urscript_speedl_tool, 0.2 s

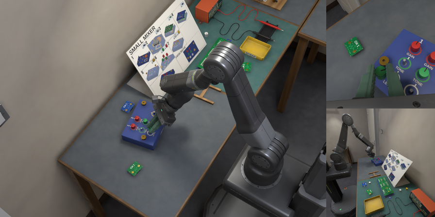R -140 1538 872, -62 71 -34, -36 12 92, 17. Base. Camera 1652, -5 85 53, 100 6 0

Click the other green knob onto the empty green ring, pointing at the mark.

speedl(in_tool([0.010, 0.165, -0.024, 0.84, 0.10, -1.13]), a=5)
rq_move(255)
set_base([0.000, 0.000, 0.00])
